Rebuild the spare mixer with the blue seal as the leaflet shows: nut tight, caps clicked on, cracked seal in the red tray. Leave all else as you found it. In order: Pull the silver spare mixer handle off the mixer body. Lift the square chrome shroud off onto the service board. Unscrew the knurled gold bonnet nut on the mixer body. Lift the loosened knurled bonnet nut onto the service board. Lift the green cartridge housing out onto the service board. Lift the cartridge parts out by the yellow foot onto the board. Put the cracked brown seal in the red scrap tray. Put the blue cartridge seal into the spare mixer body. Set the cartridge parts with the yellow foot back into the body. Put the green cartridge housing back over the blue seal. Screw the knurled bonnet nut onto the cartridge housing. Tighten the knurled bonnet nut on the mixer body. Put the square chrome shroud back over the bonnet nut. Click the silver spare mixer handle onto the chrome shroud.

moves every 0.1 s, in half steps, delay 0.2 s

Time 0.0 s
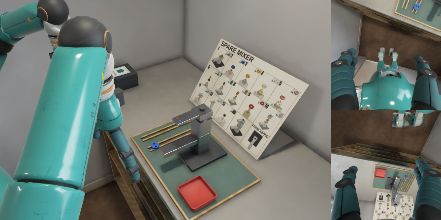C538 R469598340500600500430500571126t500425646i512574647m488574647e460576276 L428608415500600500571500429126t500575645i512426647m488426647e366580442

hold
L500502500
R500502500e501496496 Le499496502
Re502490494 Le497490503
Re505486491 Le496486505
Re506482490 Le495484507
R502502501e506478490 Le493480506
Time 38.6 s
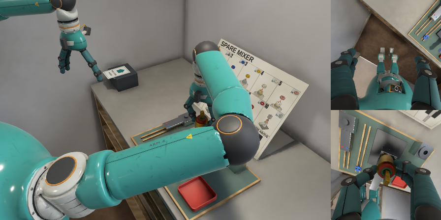C538 R524639412500600500588500453032t500475645i512524646m488524646e527586337 L426608440500600500590500455126t500575645i512426647m488426647e353563449

R501496498500386500500e500500500
R501496498500384500500
R501496498500384500500
R501496498500384500500e501502498
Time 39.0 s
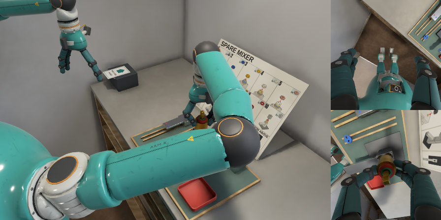C538 R524639412500600500593500536032t500475645i512524646m488524646e528588337 L426608440500600500590500455126t500575645i512426647m488426647e353563449

R501496498500384500500
R501496498500384500500
R501496498500386500500e500500500
R500496500500386500500
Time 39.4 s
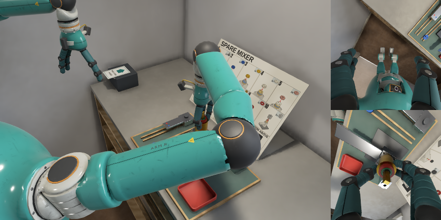C538 R524639412500600500532499595032t500475645i512524646m488524646e528588337 L426608440500600500590500455126t500575645i512426647m488426647e353563449

R500496500498384499500
R500496500498384499500
R500496500500384500500e499498502
R500496500500384500500
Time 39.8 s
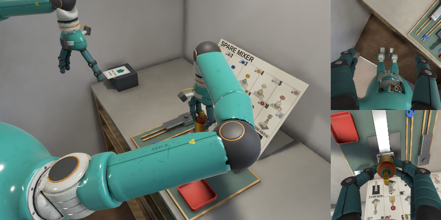C538 R524639412500600500449500586032t500475645i512524646m488524646e528589337 L426608440500600500590500455126t500575645i512426647m488426647e353563449

R500496500500386500500
R500496500498384499500
R500496500501384498500e500500500
R498496499501384498500
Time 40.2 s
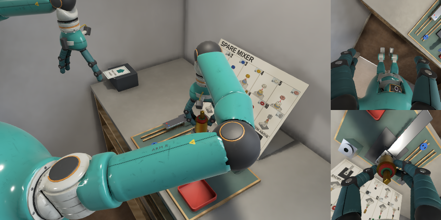C538 R524639412499600500401499517032t500475645i512524646m488524646e528590337 L426608440500600500590500455126t500575645i512426647m488426647e353563449

R498496499501384498500
R500496500500384500500
R500496500500386500500e500500500
R499496497501398498500
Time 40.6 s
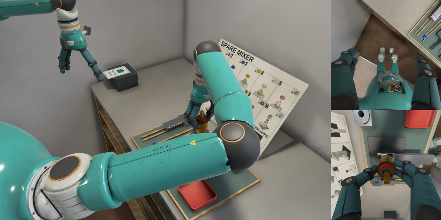C538 R524639412500600500424500435032t500475645i512524646m488524646e529591338 L426608440500600500590500455126t500575645i512426647m488426647e353563449

R499496497501416498500t500526489i500479493m500479492
R501496498500446500500t500509497i500493498m500493498
R500496500500472500500t500499500i500501500m500501500
Rt500498500i500502500m500502500
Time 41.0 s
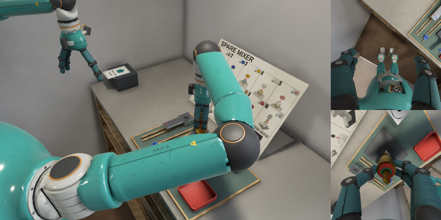C538 R524639412500600500483500401032t500475645i512524646m488524646e529591338 L426608440500600500590500455126t500575645i512426647m488426647e353563449

Rt500498500i500503500m500503500
Rt500498500i500503500m500503500
Rt500498500m500503500
Ri500502500
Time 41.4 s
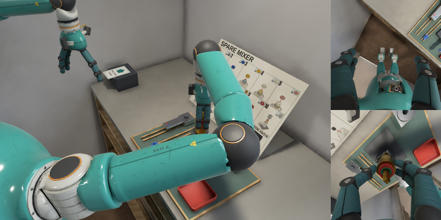C538 R524639412500600500490500400040t500471645i512528646m488528647e529591338 L426608440500600500590500455126t500575645i512426647m488426647e353563449

Ri500502500m500502500
R500502500t500499500
hold
R498502499
Rt500499500
R500500500
hold
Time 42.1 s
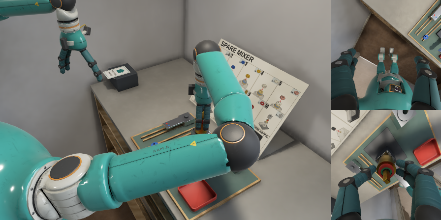C538 R524639412500600500490500400044t500469645i512530646m488530647e529591338 L426608440500600500590500455126t500575645i512426647m488426647e353563449

R500500500500514500500
R500500500500542500500
R500500500500572500500e498492499
R502500501500596500500
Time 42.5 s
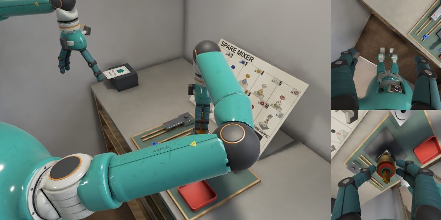C538 R524639412500600500482500402044t500469645i512530646m488530647e529591338 L426608440500600500590500455126t500575645i512426647m488426647e353563449

R502500501500610500500
R501500498500614500500
R501500498500614500500
R501500498500614500500e498490495
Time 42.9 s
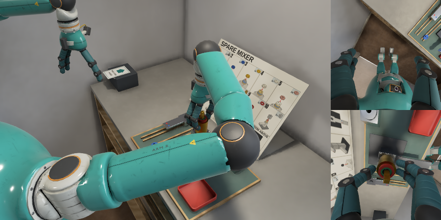C538 R524639412500600500420500439044t500469645i512530646m488530647e529591338 L426608440500600500590500455126t500575645i512426647m488426647e353563449

R501500498500614500500
R500498500500614500500
R500500500500614500500
R498500499500614500500
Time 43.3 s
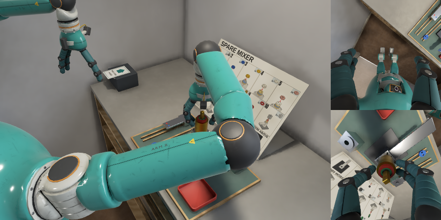C538 R524639412500600500402500520044t500469645i512530646m488530647e528589337 L426608440500600500590500455126t500575645i512426647m488426647e353563449

R499500497500614500500e498492499
R499500497500614500500
R498500499502614501500
R500500500502616501500
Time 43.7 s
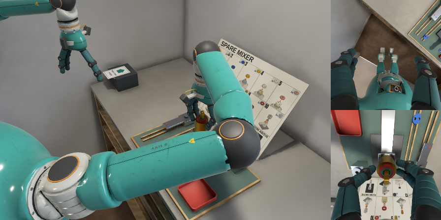C538 R524639411500600500451500587044t500469645i512530646m488530647e528589337 L426608440500600500590500455126t500575645i512426647m488426647e353563449

R500500500500614500500
R500500500499614502500e497492501
R499500502500614500500
R499498502500614500500
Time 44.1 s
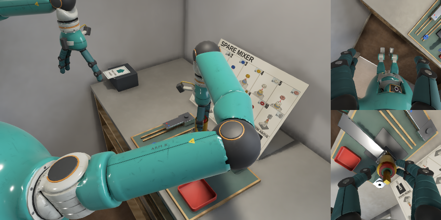C538 R524639411500600500535500594044t500469645i512530646m488530647e528589337 L426608440500600500590500455126t500575645i512426647m488426647e353563449

R497500501500614500500
R500500500500614500500e498494499
R500500500500614500500
R499500502500614500500
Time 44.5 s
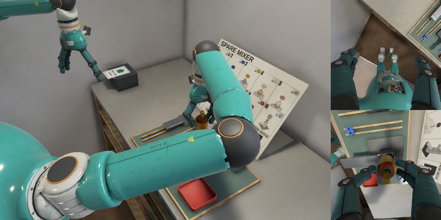C538 R523639412500600500594500535044t500469645i512530646m488530647e528588337 L426608440500600500590500455126t500575645i512426647m488426647e353563449

R499500502500614500500
R501500503500614500500e498494499
R502500501500606500500t500504500i500495500m500495500
R500500500500594500500
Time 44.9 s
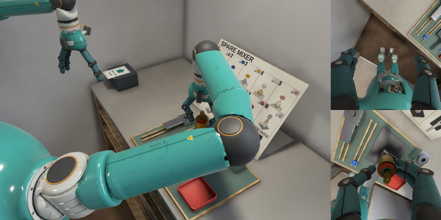C538 R523639412500600500588500452044t500469645i512530646m488530647e528587337 L426608440500600500590500455126t500575645i512426647m488426647e353563449

R500500500500572500500t500504500m500495500
R500500500500548500500t500504500i500499500m500495500
R500500500500526500500t500505499i500496499m500496499
R500500500500510500500t500518494i500485496m500486496
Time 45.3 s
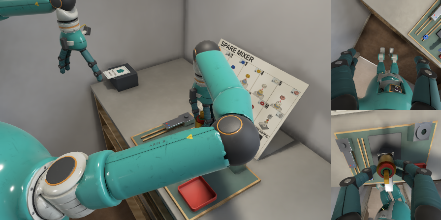C538 R524639412500600500542500409037t500472645i512527647m488526647e527586337 L426608440500600500590500455126t500575645i512426647m488426647e353563449

Rt500529487i500476491m500477491
Rt500529488
Rt500529487i500476491m500477491
Rt500530487m500476492
R500498500t500532486i500474491m500475491
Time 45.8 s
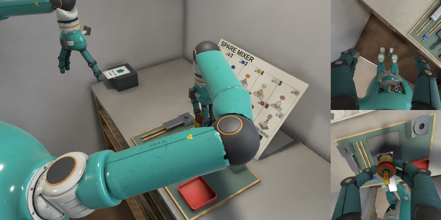C538 R524639412500600500535500406032t500475644i512525646m488524646e527586337 L426608440500600500590500455126t500575645i512426647m488426647e353563449

R500496500t500533484i500473490m500473490
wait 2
R500496500500472500500
R500496500500440500500e498494499
R500496500500412500500
R500496500502394501500
R500496500502386501500
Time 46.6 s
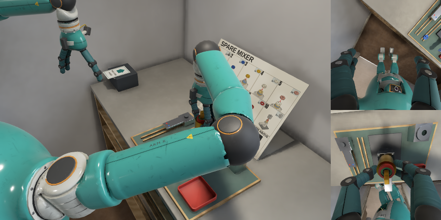C538 R524639412500600500554500416032t500475644i512524646m488524646e527586338 L426608440500600500590500455126t500575645i512426647m488426647e353563449

R500496500500384500500
R500496500500384500500e499496497
R500496500502384501500
R500496500502384501500
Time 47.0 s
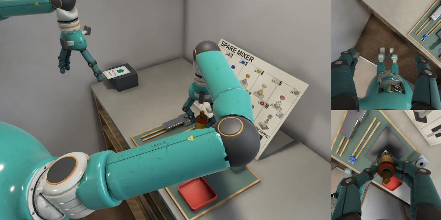C538 R524639412500600500599500483032t500475644i512524646m488524646e528587337 L426608440500600500590500455126t500575645i512426647m488426647e353563449

R500496500500384500500
R500496500500384500500
R498496499500384500500
R498496499500384500500e499498502
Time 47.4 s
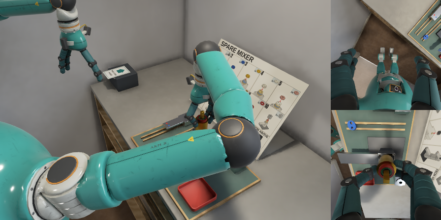C538 R524639412500600500576500564032t500475644i512524646m488523646e528588337 L426608440500600500590500455126t500575645i512426647m488426647e353563449

R500496500500384500500
R500496500500384500500
R500496500500384500500
R498496499500386500500e500500500
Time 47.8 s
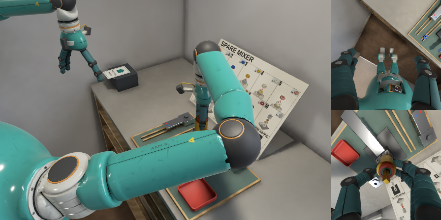C538 R524639412500600500500500600032t500475644i512524646m488524646e528588337 L426608440500600500590500455126t500575645i512426647m488426647e353563449

R498496499500386500500
R498496499498384499500
R500496500498384499500
R500496500500384500500e499498502
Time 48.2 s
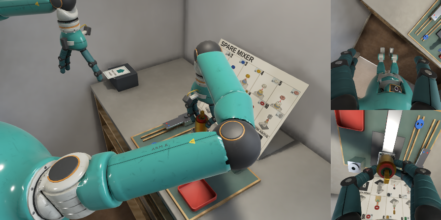C538 R524639412500600501424499565032t500475644i512524646m488524646e528589337 L426608440500600500590500455126t500575645i512426647m488426647e353563449

R498496499501384498500
R498496499501386498500
R499496497500384500500
R501496498500384500500
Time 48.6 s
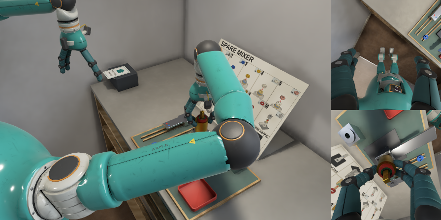C538 R524639412500600500401500484032t500475644i512524646m488524646e528590338 L426608440500600500590500455126t500575645i512426647m488426647e352563449

R500496500500388500500e499498502
R498496499501400498500
R501496498501416498500t500526490i500479493m500479493
R501496498500446500500t500509497i500493498m500493498
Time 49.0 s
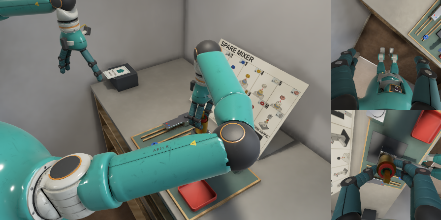C538 R524639412499600500448500415032t500475644i512524646m488524646e529591338 L426608440500600500590500455126t500575645i512426647m488426647e352563449

R501496498500472500500t500499500i500501500m500501500
Rt500498500i500502500m500502500
R500498500t500498500i500503500m500503500
R500500500500500500500t500498500i500503500m500503500
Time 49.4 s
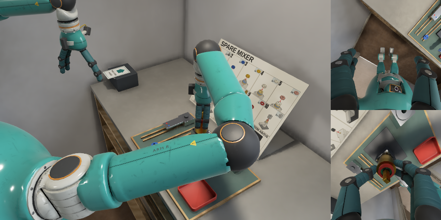C538 R524639412500600500489500401035t500473645i512525646m488524647e529591338 L426608440500600500590500455126t500575645i512426647m488426647e353563449

hold
R500500500500504500500
R500500500500528500500i500501500m500503500
R500500500500558500500t500499500i500501500
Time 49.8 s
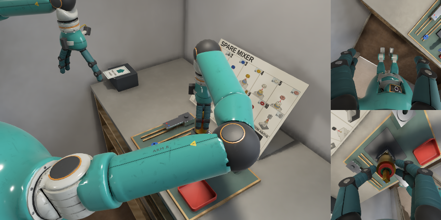C538 R524638412500600500490500400041t500470645i512529646m488528647e529591338 L426608440500600500590500455126t500575645i512426647m488426647e353563449

R500502500500586500500i500501500e498492499
R500500500500604500500i500501500
R501498498500612500500t500499501
R501500498500614500500
